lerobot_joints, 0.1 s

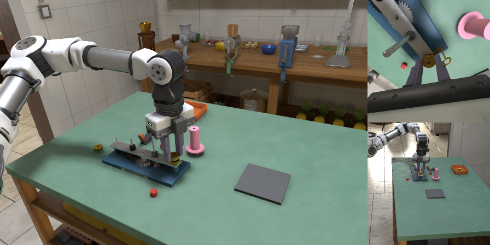R joints -24 111 82 118 68 87 -152, 561 -258 70, 0 1 -100, 84 -54 0, 27. Torso joints 567. Base. Camera 51 -495 458, 82 33 -47, 34 -94 -6
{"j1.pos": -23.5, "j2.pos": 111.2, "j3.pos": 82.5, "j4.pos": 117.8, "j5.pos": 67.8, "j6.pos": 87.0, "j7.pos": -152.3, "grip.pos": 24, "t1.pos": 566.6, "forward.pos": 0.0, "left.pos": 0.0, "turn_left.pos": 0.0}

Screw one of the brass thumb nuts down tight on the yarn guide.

{"j1.pos": -23.3, "j2.pos": 111.0, "j3.pos": 82.4, "j4.pos": 117.7, "j5.pos": 67.9, "j6.pos": 87.2, "j7.pos": -150.5, "grip.pos": 0, "t1.pos": 566.6, "forward.pos": -0.1, "left.pos": 0.1, "turn_left.pos": 0.0}
